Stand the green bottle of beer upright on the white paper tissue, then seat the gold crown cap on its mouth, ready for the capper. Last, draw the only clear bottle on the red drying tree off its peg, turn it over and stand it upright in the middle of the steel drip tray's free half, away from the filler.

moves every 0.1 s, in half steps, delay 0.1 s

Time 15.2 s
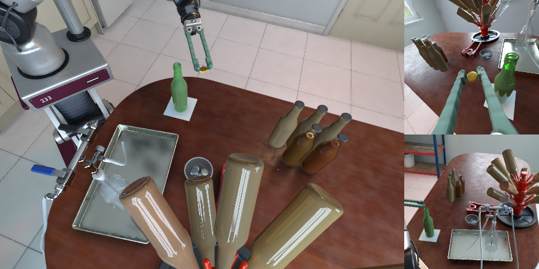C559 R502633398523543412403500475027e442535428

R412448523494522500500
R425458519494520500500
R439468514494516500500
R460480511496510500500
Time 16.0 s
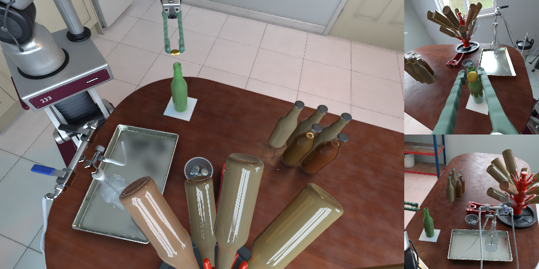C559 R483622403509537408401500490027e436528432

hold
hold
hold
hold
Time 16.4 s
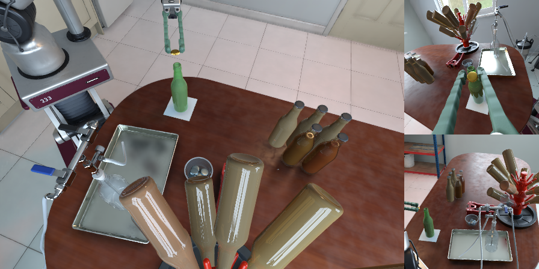C559 R483622403509538408400500490027e436528432

hold
hold
R505500487
R509502471
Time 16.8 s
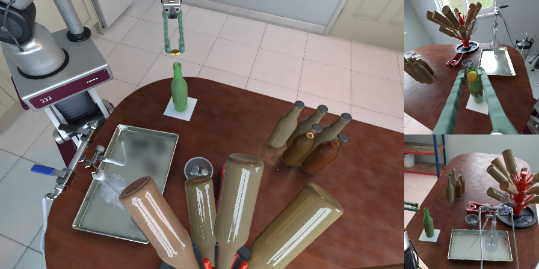C559 R483622403509538408400500490027e436528432

R508502462
R503504463
R500504472
R501504479
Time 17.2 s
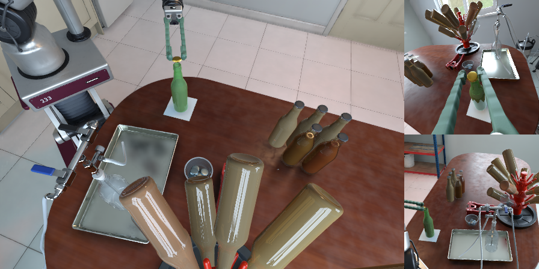C559 R485623394509538408400500490027e436528428

R501504485
R500504489
R500504496508500501500
R499504497518500503500
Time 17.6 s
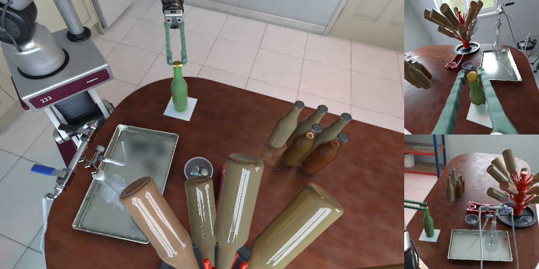C559 R485624391509540409400500490027e436527426

R498502499523500502500
R499502502523500502500
R500504504519500501500
R499504502516500502500
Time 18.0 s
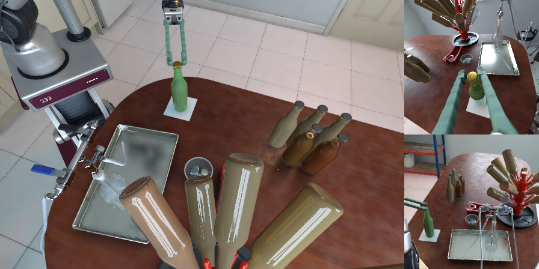C559 R485625390508554416400500490027e432522420

hold
R499502504
hold
hold
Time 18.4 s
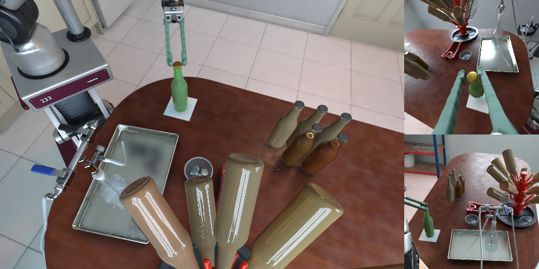C559 R485625390508557418400500490027e431520418

R499502502501500498515
hold
hold
hold
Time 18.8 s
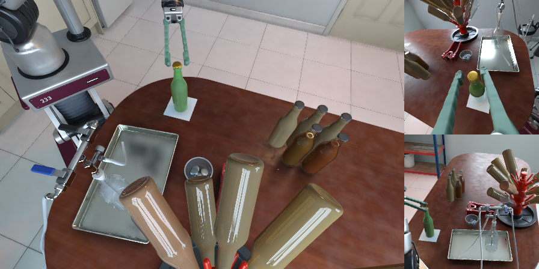C559 R485625390508557418400500490042e431520418

R497496501
R499490504
R499484504500500500488
R499486504
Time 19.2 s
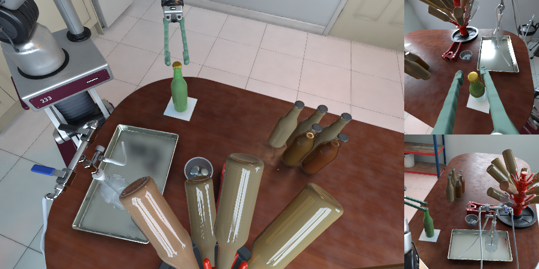C559 R485624390508557418400500490041e430520418

R497490501
hold
hold
R499498504500500500470
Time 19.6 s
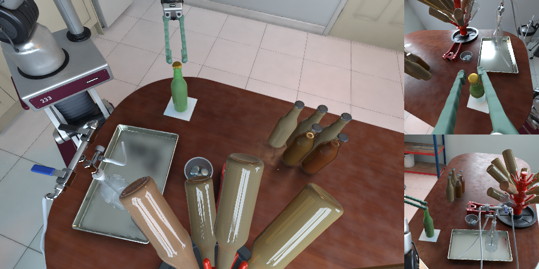C559 R485623390508557418400500490030e429519418

hold
hold
hold
R499502502
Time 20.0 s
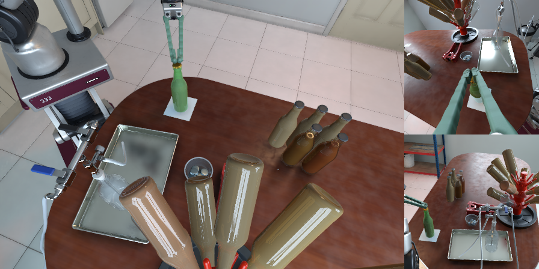C559 R485622391508557418401500490000e429519418

R499508502
R497516501
R497520501
R499524502
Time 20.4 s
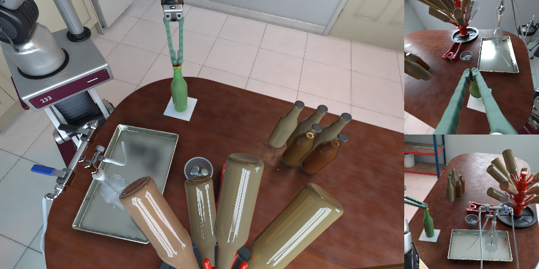C559 R485624390509557418401501490000e430520418

R499532502
R497538501
R498542499503500503500
R498546499
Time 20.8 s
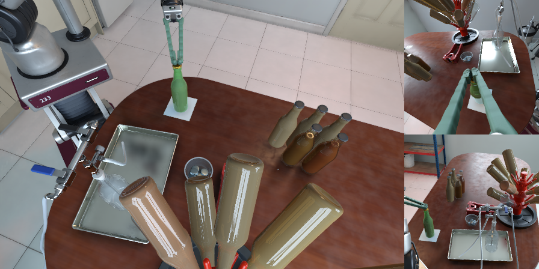C559 R485624391509555417400502490000e431521419

R503502499500500500500
R504502495
hold
hold
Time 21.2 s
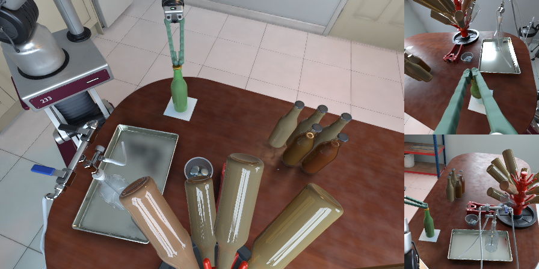C559 R486624390509554417400502490000e431521419

hold
hold
hold
hold
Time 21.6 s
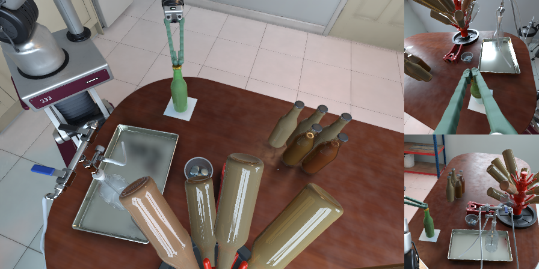C559 R486624390509555417400502490000e431521419

hold
R497502501
R497496501
R499488502
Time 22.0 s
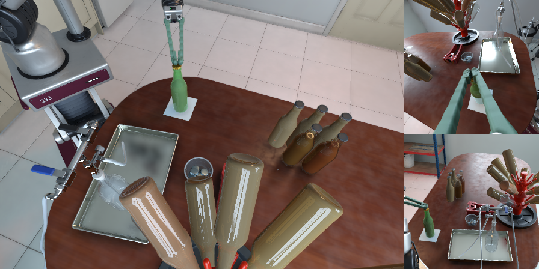C559 R486624390509555417400502490000e431520419

R499474502
R499466504
R499470504
R499482504
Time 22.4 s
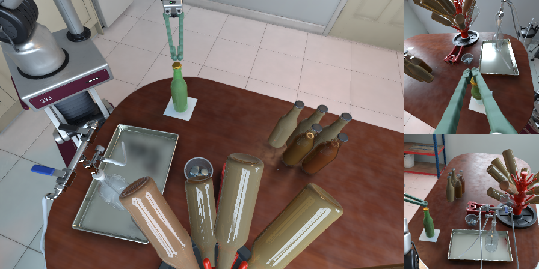C559 R486618390509555417400502490000e428518419

R499492504
hold
hold
hold
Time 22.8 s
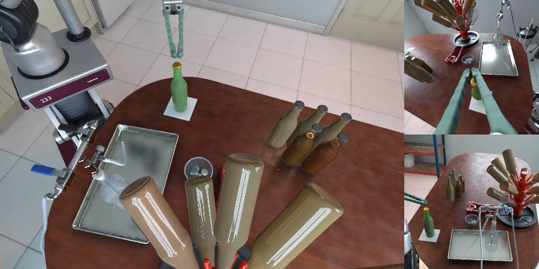C559 R486617390509555417400502490000e427517418

R499500485504500501514
R501502464510498502521
R502504437516496502500
R504508414523494502508
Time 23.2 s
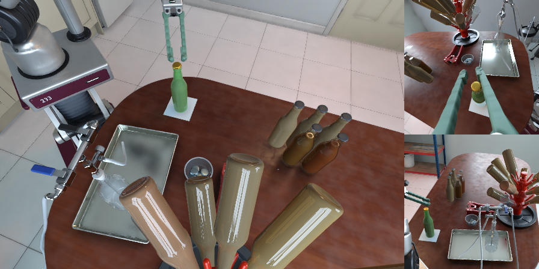C559 R486617384509559420401501489021e425515415

R504508399525490503500
R502506392522488504508
R500502393518486503500
R500502391516482502509
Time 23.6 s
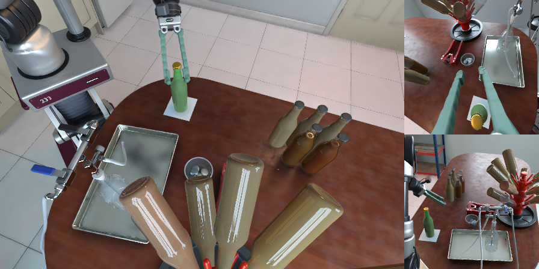C559 R487619362512572432402500483036e416510402

R496500392514480503500
R493498388512480502509
R493496393508478501500
R489492391504476500510
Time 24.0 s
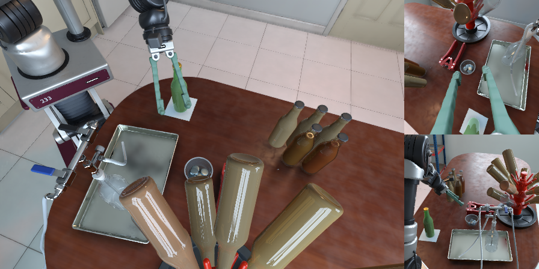C559 R486620337519579442405500469054e407507390

R486488390502474501500
R483486391500474500511
R480482394498474499500
R478476398496474499511
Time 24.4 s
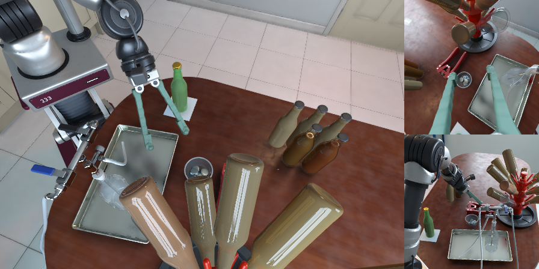C559 R482617309530580449414500449075e398506377

R474470398495476496500
R471464400495478496506
R468458409494480498500
R466454419494484498500
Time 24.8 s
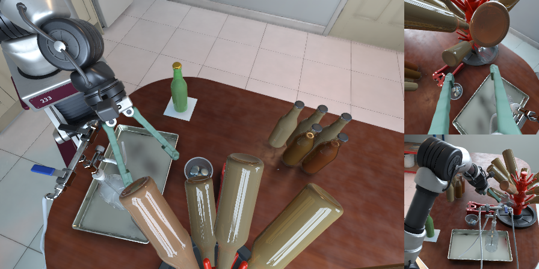C559 R476610288540579453424500436092e386508365

R471460440496490499500
R480474463499494497500
R491486484
hold
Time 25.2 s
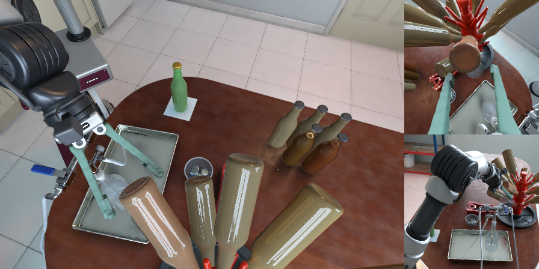C559 R472604278543578454427500432092e377510358

hold
hold
hold
R497496503
hold
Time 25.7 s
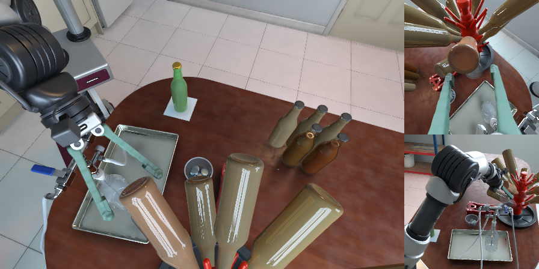C559 R472604278543577454427500432092e377510358

hold
hold
R501510498
R505524491
R511544481
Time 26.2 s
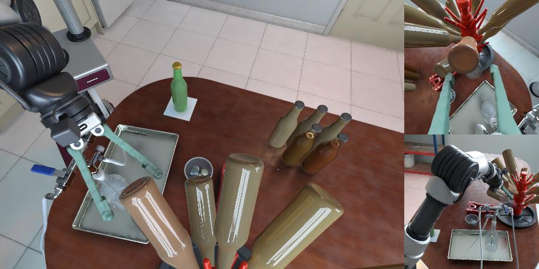C559 R472604278543577454427500432092e377510358

R518554475
R522552474
R521544478
R515530484
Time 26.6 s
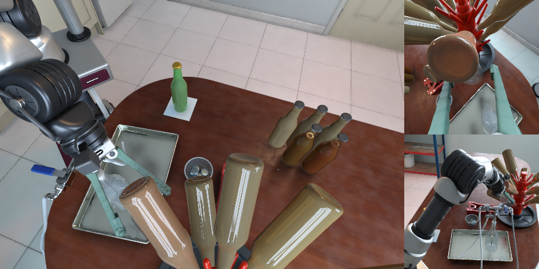C559 R476617271543578454427500432092e386518350

R508518490
R503506499
hold
R499498504
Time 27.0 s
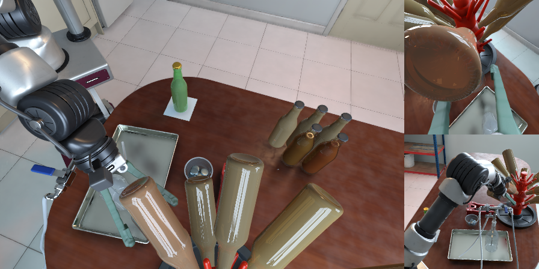C559 R478621269543578454427500432092e388520348

R499498504498500499460
R499498502498500499460
R499498504500500500460
R499500504500500500460
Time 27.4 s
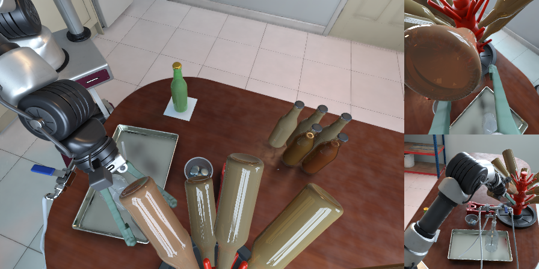C559 R478621269544577454427500432068e388520348

R499500504499500502490
R499500504499500502490
R498498506500500500490
R495494509
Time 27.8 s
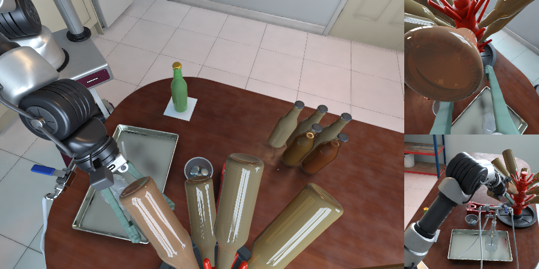C559 R478621269543577454427500432068e388519348

R489488513
R481474523
R471462532
R460450543
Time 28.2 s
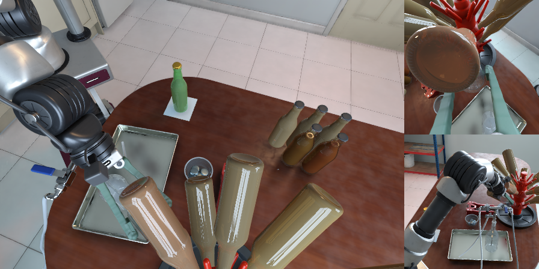C559 R476617272544577454427500432068e384515353

R454444549
R454444549
R459448547
R470458536
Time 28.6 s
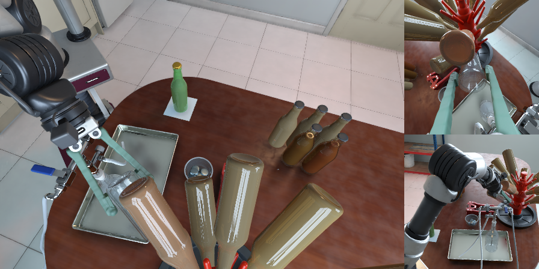C559 R467606281543577454427500432068e374506363

R478470524
R489482511
hold
hold
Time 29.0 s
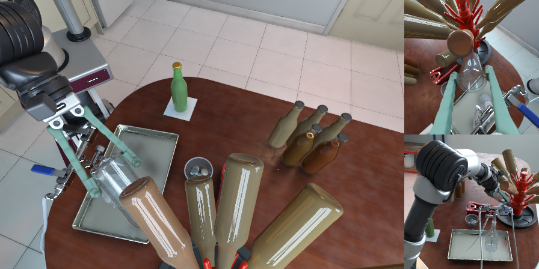C559 R463601286543578454427500432068e371504367

hold
hold
R499494504498500499500
R500498511
R504502525500502500500
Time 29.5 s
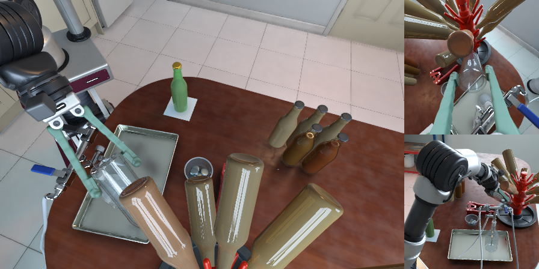C559 R463601286543577454427500432068e372504367

R511510545502506501500
R521520570502508501500
R529528588502510501500
R537530595501510503500
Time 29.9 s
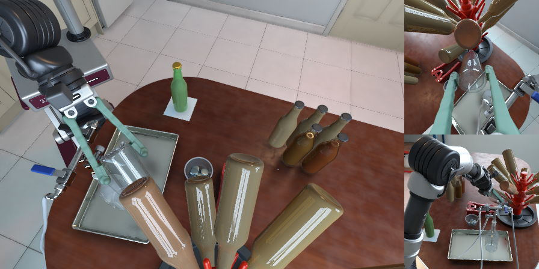C559 R467605296540578453424500435068e380502376

R543534595502510501500
R548536595500512500500
R552536594499512497500
R555536591499510497500e576530486
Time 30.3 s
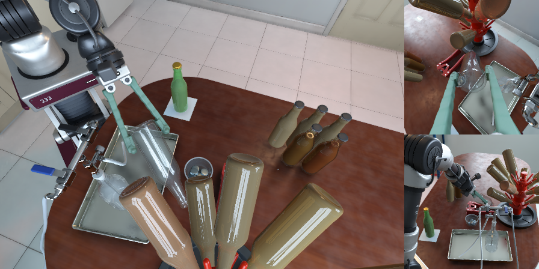C559 R477613316535579449419499442068e393502384

R555536587497510497500e578536480
R556538583495510496500
R561540583496508494500
R562540581494508493500
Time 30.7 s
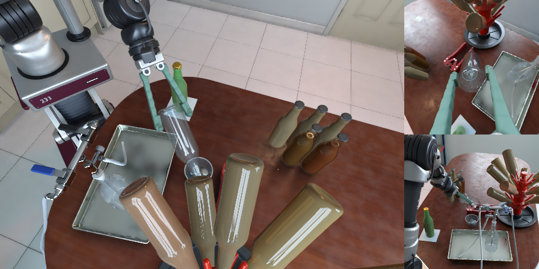C559 R490621334533576444414499448068e407507386

R560542578491508495500
R559544576489506494500
R559546576489506494500
R557548575489506494500
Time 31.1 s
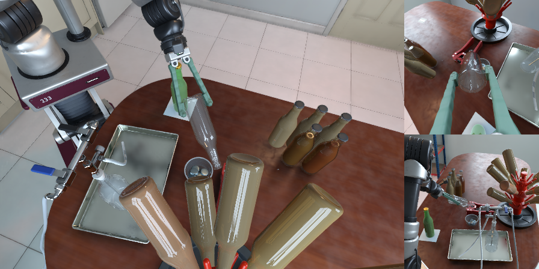C559 R502630348533571438412500453068e421515389

R555552574489506494500
R554556573488506493500
R550556572486506493500
R548558571486504493500
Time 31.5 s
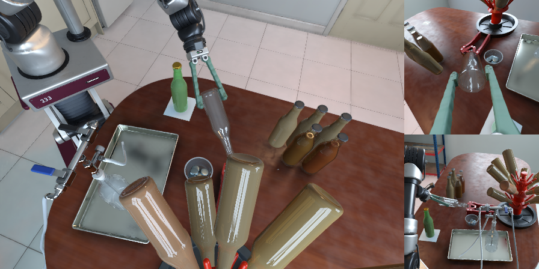C559 R516643366532563429409499459068e443534401

R543560567488502493500
R534562558491502495500
R520562544495502496500
R508562529
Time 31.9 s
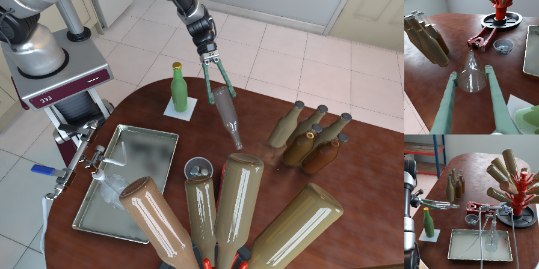C559 R524655378532557424408499461068e452548410

R499560519503498499500
R495558513504498501500
R493558512505500504500
R494556511e518552481
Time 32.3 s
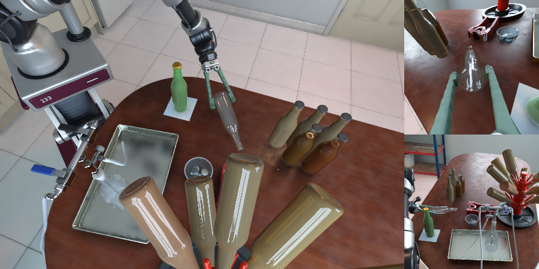C559 R525671383532556424408500461068e458562415

R495542509506500502500
R495528507
R496516505
R499508504
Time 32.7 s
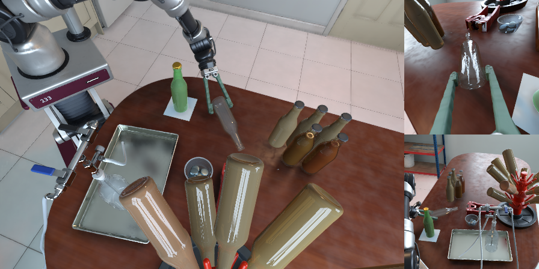C559 R525679384531558425408500462068e460566415

hold
hold
R497498501502500501510
hold
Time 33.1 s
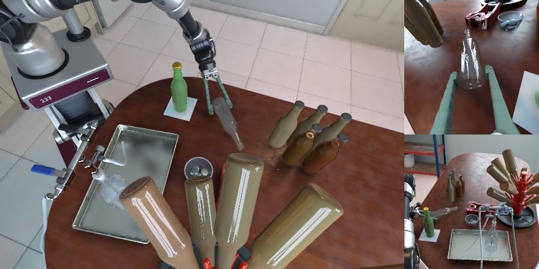C559 R525680384531558425408500462068e460567414

hold
hold
hold
R500498500506502502500
